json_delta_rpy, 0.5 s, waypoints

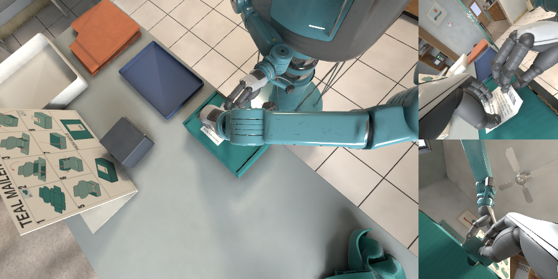R 441 -15 904, 90 -11 -43, 43 -6 90, 7, tips 15 35 124, 21 56 125, 5 58 124. L 503 -24 888, 4 -2 -100, 1 100 -2, 39, tips 14 -20 125, 22 -74 125, 4 -74 125. Base. Camera 633 161 1463, -14 -30 -94, -61 78 -15

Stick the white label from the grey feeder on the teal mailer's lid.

{"right": {"position": {"x": -0.1, "y": 0.1, "z": 0.2}, "rotation": {"roll": 0.0, "pitch": -0.1, "yaw": 0.0}, "grip": 0.09, "thumb": {"thumb_x": 0.1, "thumb_y": 0.4, "thumb_z": -0.8}, "index": {"index_x": 0.0, "index_y": 2.0, "index_z": 0.1}, "middle": {"middle_x": 0.0, "middle_y": 0.7, "middle_z": 0.0}}, "left": {"position": {"x": -2.0, "y": 1.6, "z": -8.5}, "rotation": {"roll": -0.4, "pitch": 0.4, "yaw": -0.1}, "grip": 0.42, "thumb": {"thumb_x": 3.5, "thumb_y": 1.0, "thumb_z": 0.7}, "index": {"index_x": -1.1, "index_y": -0.1, "index_z": 0.0}, "middle": {"middle_x": 0.0, "middle_y": -0.7, "middle_z": 0.1}}}
